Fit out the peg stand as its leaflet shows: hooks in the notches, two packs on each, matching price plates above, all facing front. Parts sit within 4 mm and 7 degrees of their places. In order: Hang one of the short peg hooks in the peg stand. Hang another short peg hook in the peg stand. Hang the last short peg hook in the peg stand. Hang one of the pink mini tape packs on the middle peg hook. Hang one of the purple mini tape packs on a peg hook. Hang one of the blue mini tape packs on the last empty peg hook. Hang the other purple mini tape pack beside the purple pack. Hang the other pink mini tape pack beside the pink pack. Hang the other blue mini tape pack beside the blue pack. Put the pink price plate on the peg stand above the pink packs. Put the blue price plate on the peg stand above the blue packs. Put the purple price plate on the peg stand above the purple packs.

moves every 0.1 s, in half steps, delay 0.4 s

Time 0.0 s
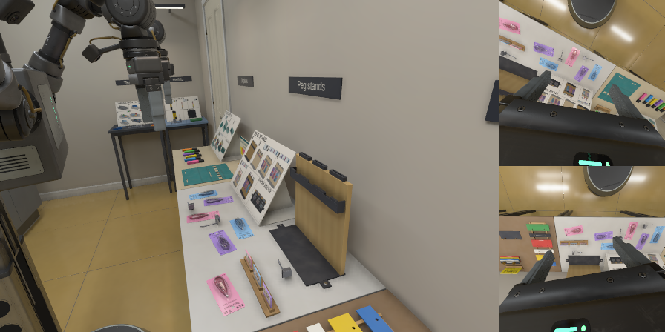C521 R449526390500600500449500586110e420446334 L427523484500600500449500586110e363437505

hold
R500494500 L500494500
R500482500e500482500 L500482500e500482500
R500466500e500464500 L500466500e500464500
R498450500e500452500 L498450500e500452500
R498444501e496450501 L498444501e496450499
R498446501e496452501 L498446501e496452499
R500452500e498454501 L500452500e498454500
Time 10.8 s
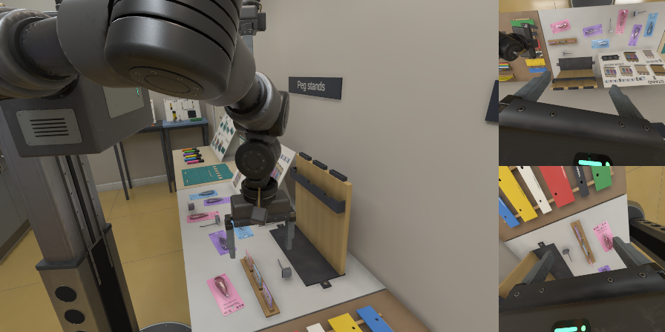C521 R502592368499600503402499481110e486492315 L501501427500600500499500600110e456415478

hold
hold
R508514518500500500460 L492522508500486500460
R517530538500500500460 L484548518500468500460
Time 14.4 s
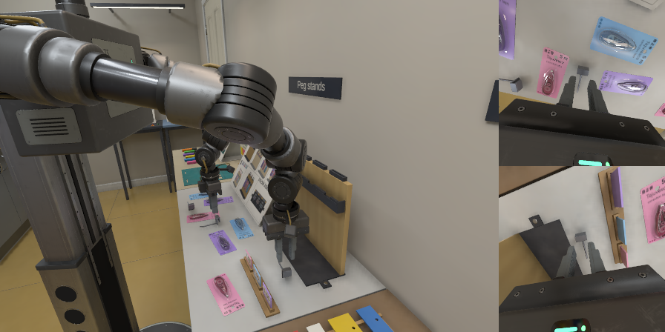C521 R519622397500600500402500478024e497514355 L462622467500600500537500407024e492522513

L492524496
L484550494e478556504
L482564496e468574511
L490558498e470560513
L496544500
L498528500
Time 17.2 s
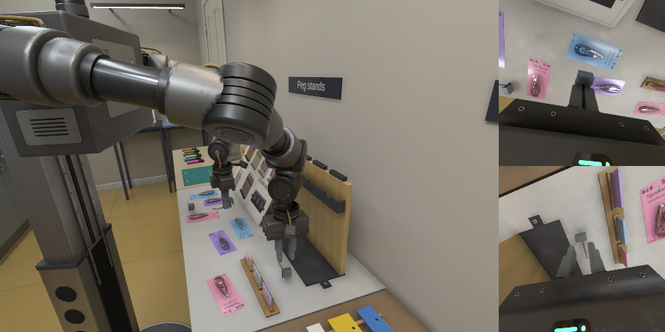C521 R519622397499600500402500478024e497514355 L477613459500600500535499406003e494516511

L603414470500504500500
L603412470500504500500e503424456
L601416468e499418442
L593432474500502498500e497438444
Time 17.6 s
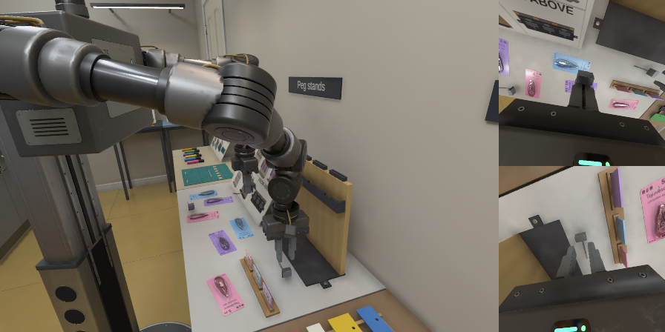C521 R519622397500600500402500478024e497514355 L498595452500600500532500405003e497500506

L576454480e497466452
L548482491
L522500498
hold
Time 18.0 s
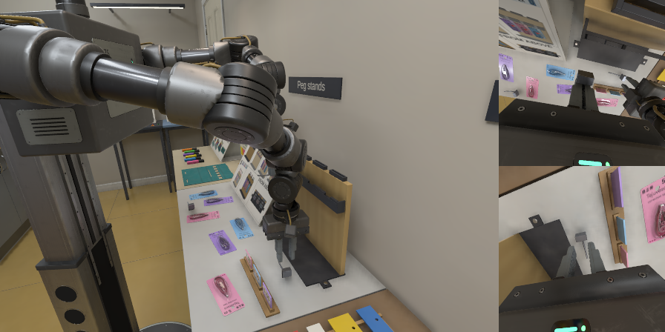C521 R519622397500600500402500478024e497514355 L518578446499600500530500405003e498485497

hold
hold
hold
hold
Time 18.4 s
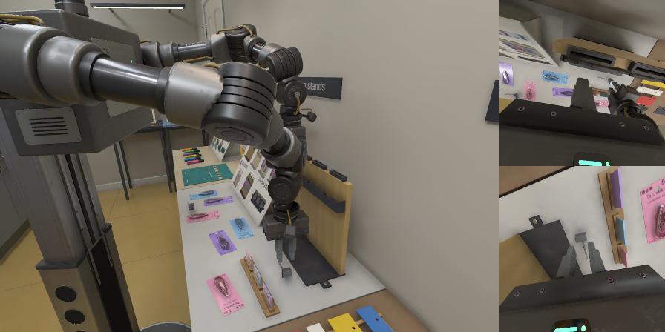C521 R519622397499600500402500478024e497514355 L529573443500600500529500404000e497481490

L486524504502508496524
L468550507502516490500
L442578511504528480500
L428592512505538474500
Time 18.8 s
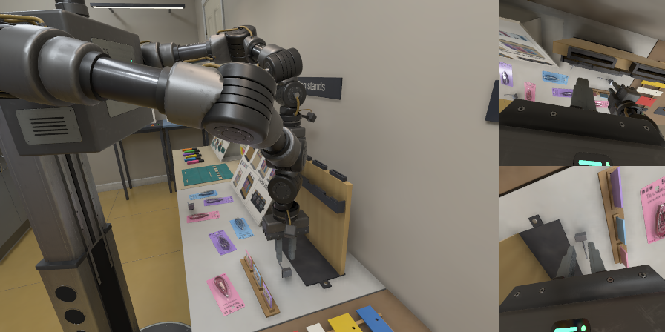C521 R519622397500600500402500478024e497514355 L529573443500600500529500404000e497481491

L428608508503544470500
L440616503501542472500
L464624503500530478500e496588496
L486624506500518488500e492588496
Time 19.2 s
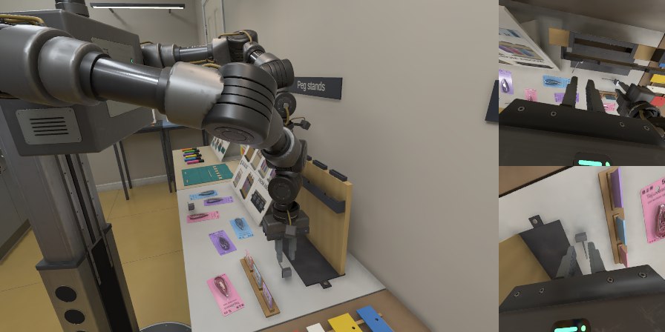C521 R519622397499600500402499478024e497514355 L523582444507600501519500402024e498485494

L502604504500508494500
L510570502e490560504
L508536500e492540508
Le496518508
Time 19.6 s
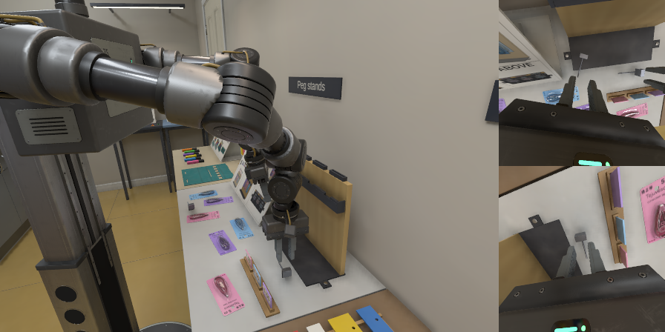C521 R519622397500600500402500478024e497514355 L511604445525597498492500400024e498500495

L500500500
hold
hold
hold
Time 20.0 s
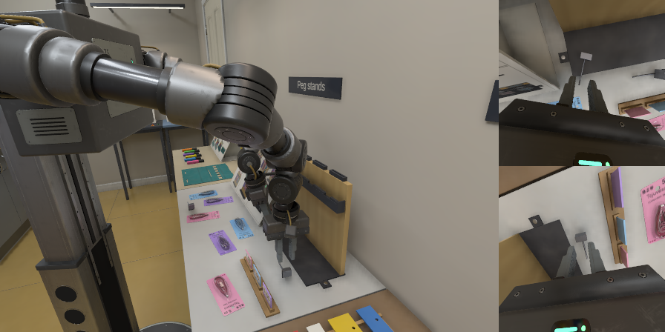C521 R519622397499600500402499478024e497514355 L512621446527596498489501401024e496513495

L508526498
L514550498
L516562498e482562500
L516556498
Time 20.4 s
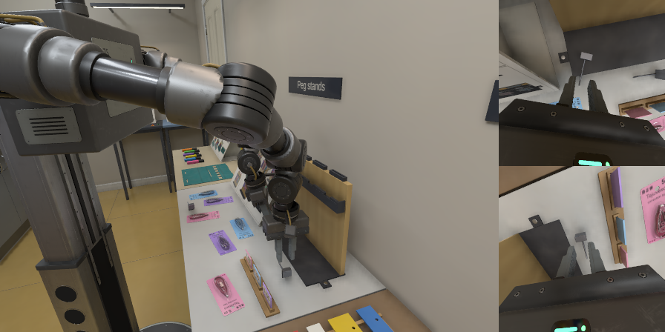C521 R519622397499600500402500478024e497514355 L512621446527596497489501401024e496514495

L512544500
L508528500
L502512500
hold
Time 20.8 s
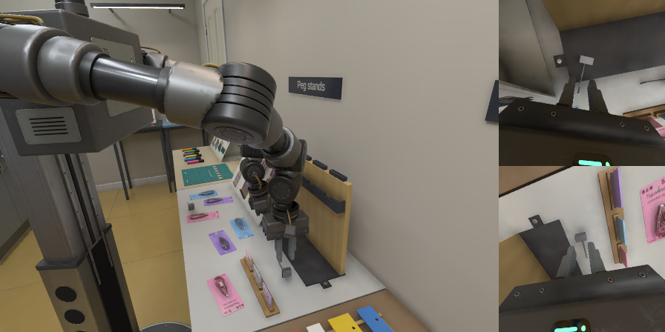C521 R519622397500600500402500478024e497514355 L515630445527596498489501401024e494520494

L500504498498500500476
hold
hold
hold
